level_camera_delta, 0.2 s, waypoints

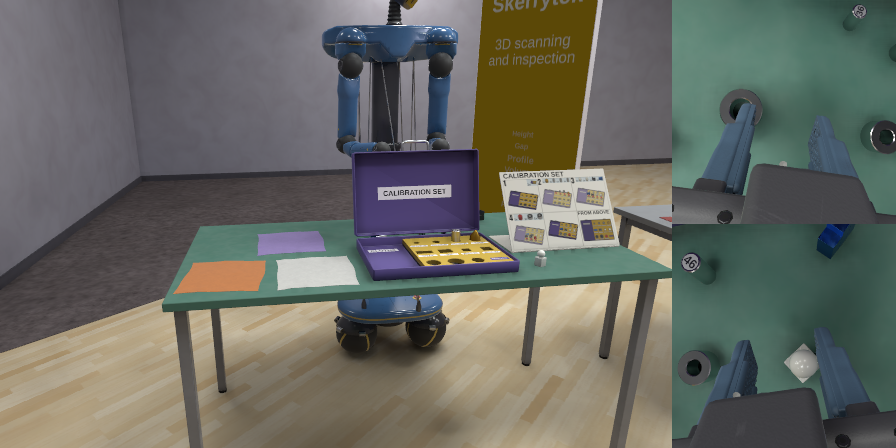R 213 468 1921, 9 82 -57, -99 0 -15, 48. L 477 463 1973, 9 82 -57, -99 0 -15, 44. Base. Camera 594, 0 29 96, 100 1 0

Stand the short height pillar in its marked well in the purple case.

R528509480500500500500 L501500500 B500500500
